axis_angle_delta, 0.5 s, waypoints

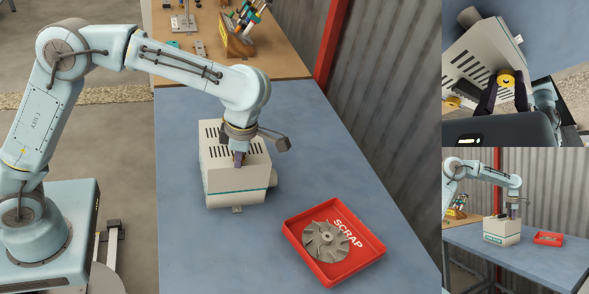R 576 -46 163, 0 0 -100, -31 -95 0, 28. Base. Camera 437 -581 715, 13 72 -68, 99 -15 3

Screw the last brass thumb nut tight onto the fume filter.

position: 0.0 0.0 0.0; rotation: 0.06 0.03 -1.00 1.2; gripper: 4.3
base: 0.0 0.0 0.0
